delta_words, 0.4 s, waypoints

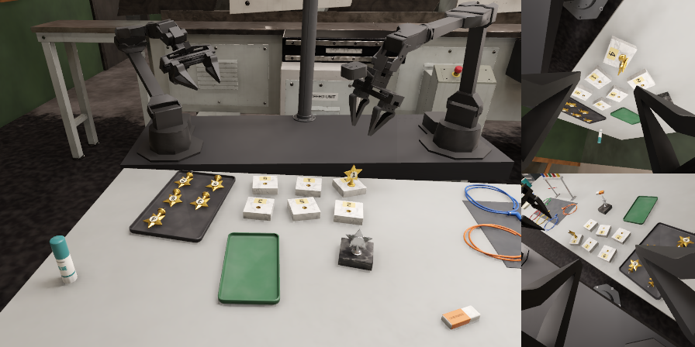R -139 270 957, 56 55 -61, -77 8 -63, 66. L 251 359 885, -30 95 -11, 37 1 -93, 66. Camera 526, 0 49 87, 100 0 0

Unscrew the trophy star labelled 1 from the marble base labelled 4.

R right 0 L left 11 down 20 near 15 tipnear 6 cw 30 tipright 8
